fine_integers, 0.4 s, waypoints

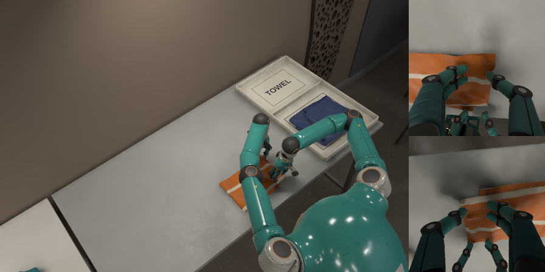R 433 -107 847, 12 7 -99, -1 100 7, 33, tips 0 -26 145, 12 25 146, -12 25 146. L 558 -106 840, -11 6 -99, 0 -100 -6, 32, tips 0 25 146, 12 -24 147, -12 -24 147. Base. Camera -257 657 2367, 55 -32 -77, -57 -82 -7
43275,-10743,84690,-61,30201,1056,3347,0,-2581,14544,1152,2476,14628,-1152,2477,14628,55796,-10581,83964,-30806,27,1675,3235,0,2527,14554,1151,-2411,14669,-1152,-2425,14683,0,0,0

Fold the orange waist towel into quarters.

43468,-10781,82754,-78,30100,956,3373,0,-2626,14590,1152,2489,14637,-1151,2490,14638,55795,-9979,82201,-30908,27,1777,3228,0,2472,14548,1152,-2311,14669,-1151,-2396,14674,1,-7,0
